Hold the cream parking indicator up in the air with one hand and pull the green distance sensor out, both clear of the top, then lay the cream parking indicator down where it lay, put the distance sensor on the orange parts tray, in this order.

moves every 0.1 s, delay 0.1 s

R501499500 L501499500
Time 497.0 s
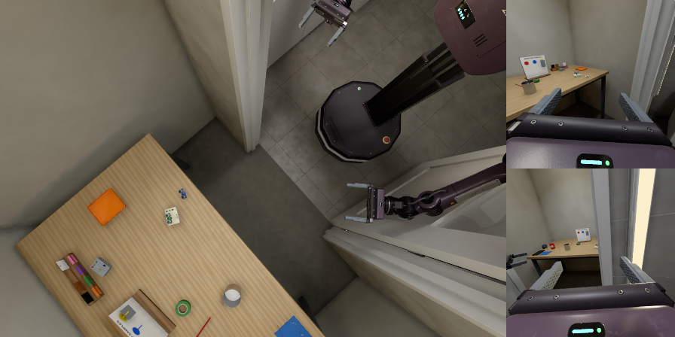C585 R548742386439507421421506562110e596675481 L580772243401507511512513599110e702719272

L500499501
L496499504501501500500
R501500501 L490499509503502499500
L483498514505504498500
L476496520506506498500
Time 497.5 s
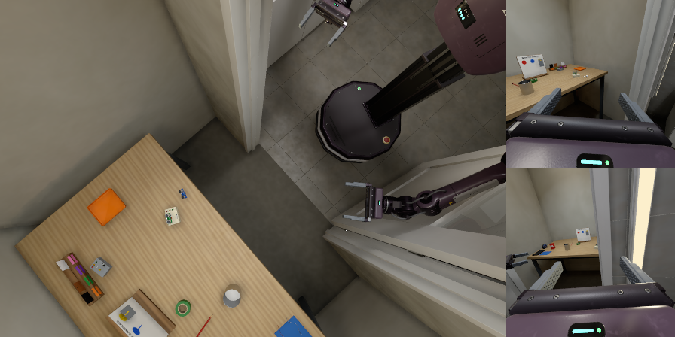C585 R548742386439507421421506562110e596675481 L578772244401508512513510599110e700720272

L471495525507507497500
L467494531508509496500
L464491536508510495500
L463489540507512493500
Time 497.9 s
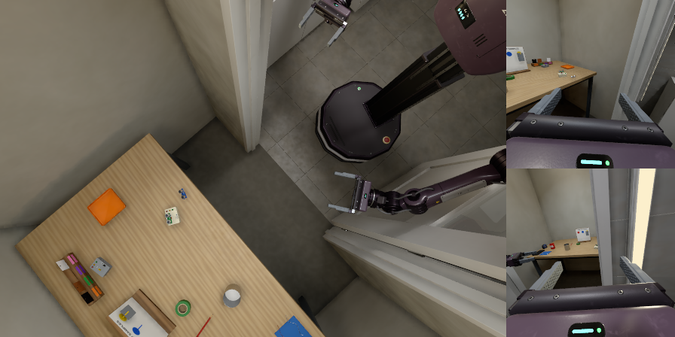C585 R548743386439507421421506562110e596675481 L565770255404510524524499597110e691721270

L463487543506514492500
L464484544505514491500
L468482545503514490500
L472482544501515489500
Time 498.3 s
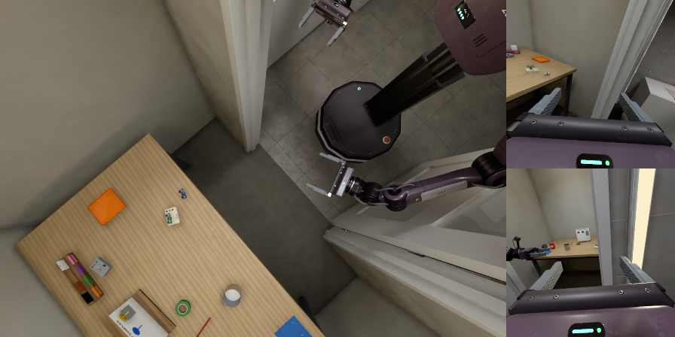C585 R548743386439507421422506562110e596675481 L547765274412518544542485590110e676720266

L477482541498515489500
L482483537496514488500
L487483531494512488500e462479490
L491485525492511488500e465476491
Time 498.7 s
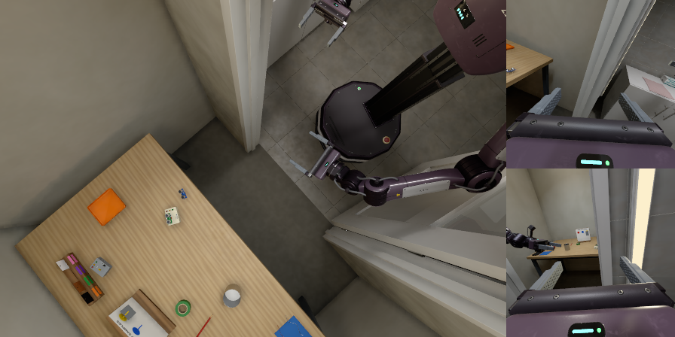C585 R548743386439507421422506562110e596675481 L536758293428533561558478579110e659715263

L494487518490510489500e466475494
L497487512489508490500e470476495
L499488506489506491500e474477496
L500490503490505492500e477478498
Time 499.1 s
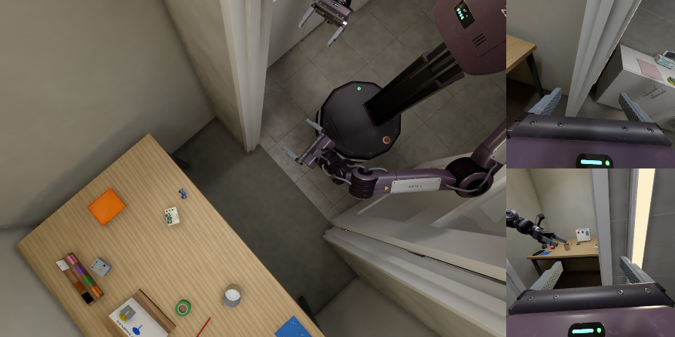C585 R548743386439507421421506562110e596675481 L532752302445553564565479573110e645705259

L501491500491504493500e480480499
L502493498492502495500e485484499
L502494497494501496500
L502496498496501498500
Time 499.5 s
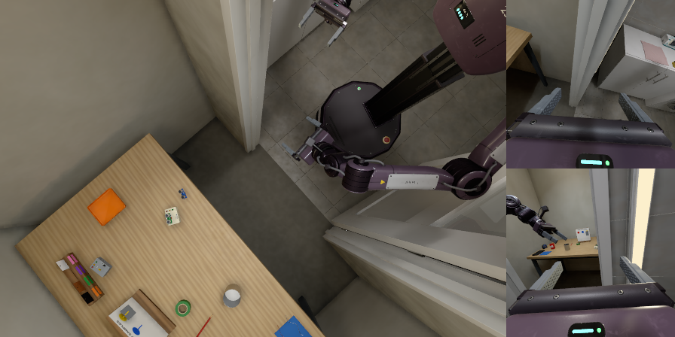C585 R548743386439507421421506562110e596675481 L532748302455567559567482572110e638696258

L501497499
hold
hold
hold
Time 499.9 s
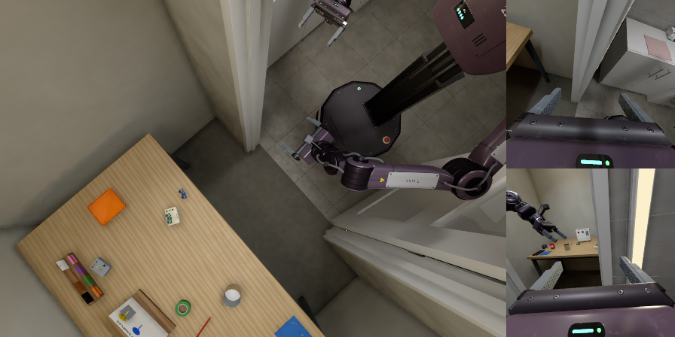C585 R548743386439507421421506562110e596675481 L532747301457570557567483572110e637694258

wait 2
L503499499
hold
L503499499
hold
L502499500
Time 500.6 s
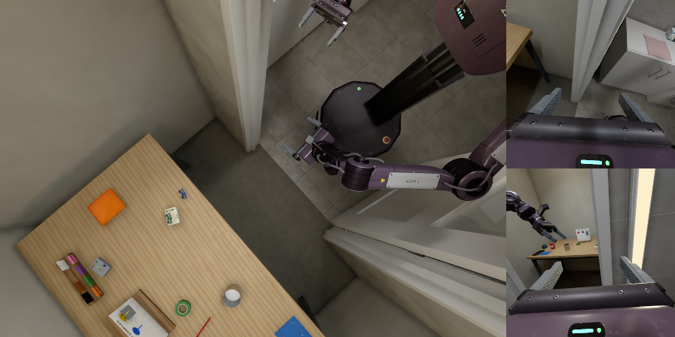C585 R548743386439507421421506562110e596675481 L532747301457570557567483572110e637694258

hold
R501500498
R501503494500501499500
R501507489501501498500
R500510484501501497500
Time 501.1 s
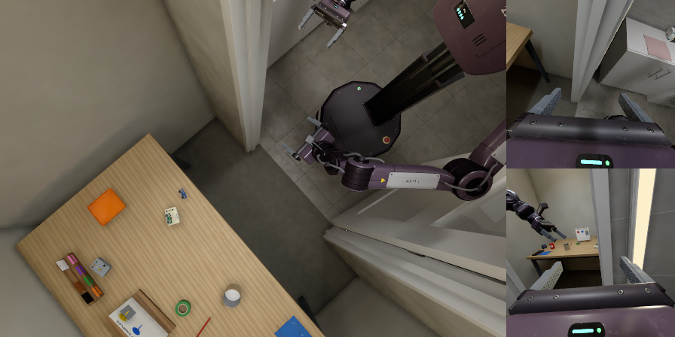C585 R548744384438508422422507562110e597676481 L532747301457570557567483572110e637695258

R499513479502502496500
R499516474503502495500e507527494
R500518469503502495500e509532492
R502519466504502494500e510535489
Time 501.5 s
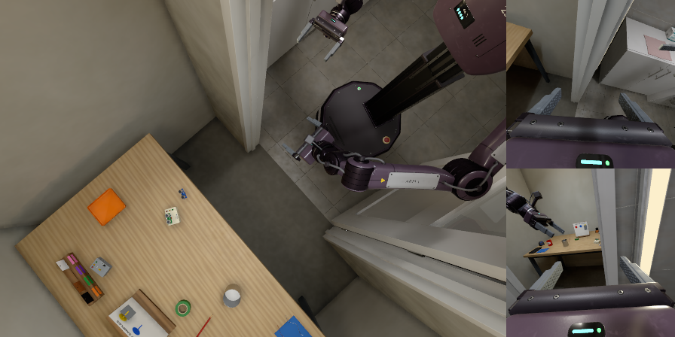C585 R547751374437514424424510565110e598685479 L532747301457570557567483572110e637695258

R501517463504502493500e511536486
R502518461505501492500e512537483
R503516460506500492500e514537480
R504514461507500492500e516537477
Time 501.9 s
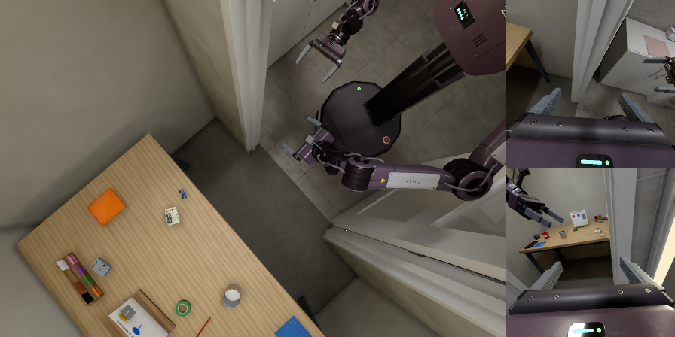C585 R547759357437526427427513567110e604701473 L532747301457570557567483572110e637695258

R505512463508500492500e518536473
R506510465508499492500e519534471
R506509469508498492500e520532469
R507507472508497493500e521529467
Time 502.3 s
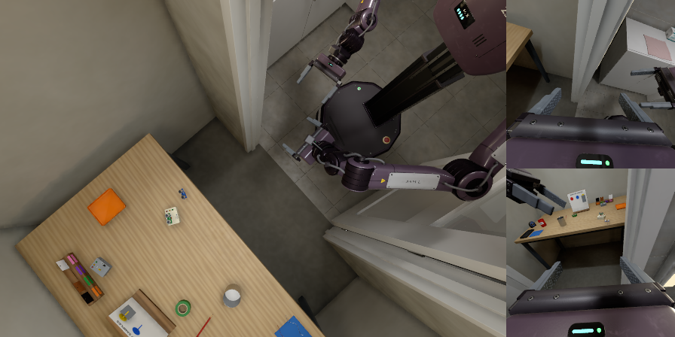C585 R549765340442542430428514568110e612717462 L532747301457570557567483572110e637694258

R507505476507496493500e520525467
R508504480507496493500e519521466
R509503483507496493500e519517467 L501499501500500499500
R509502486506496494500e517514468
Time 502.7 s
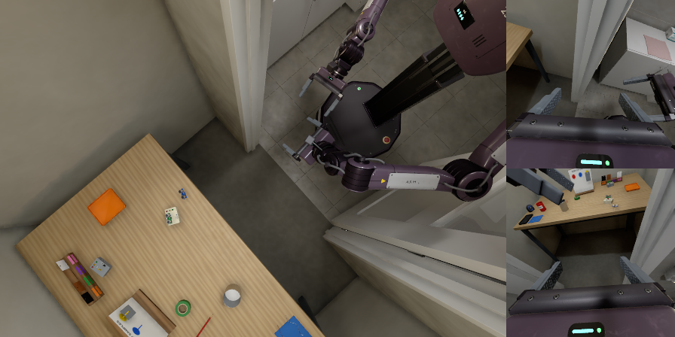C585 R551767330451556433426514566110e622729448 L532747301457570557567483572110e637695258

R509503490505496495500e515511471
R509502492504496495500e513509474
R508501494504496496500e511507477
R506501496503497497500e508505481
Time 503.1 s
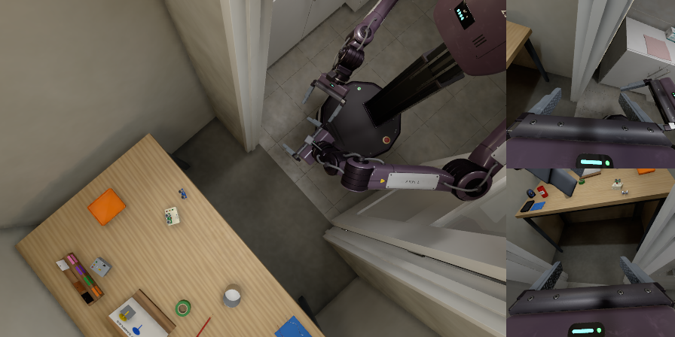C585 R555768325460564434423516562110e630734435 L532747301457570557567483572110e636694258

R505501498502498498500e505503486
R503500500501498499500e502502490
R502499500500499499500
hold
